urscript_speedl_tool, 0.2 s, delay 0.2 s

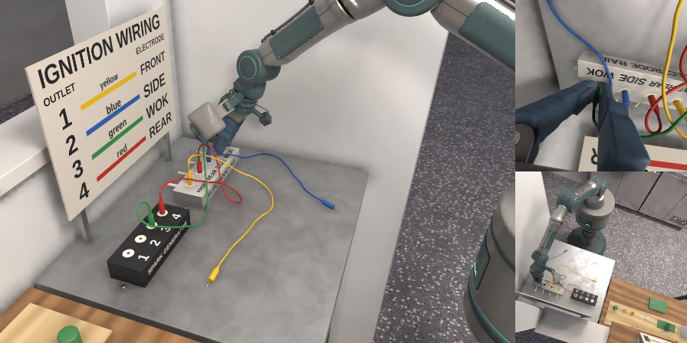R -90 580 992, -39 91 14, -41 -4 -91, 10. Camera 1499, 1 55 83, 100 -1 0

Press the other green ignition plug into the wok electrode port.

speedl(in_tool([0.013, -0.002, 0.023, 0.00, 0.00, 0.00]), a=5)
rq_move(254)
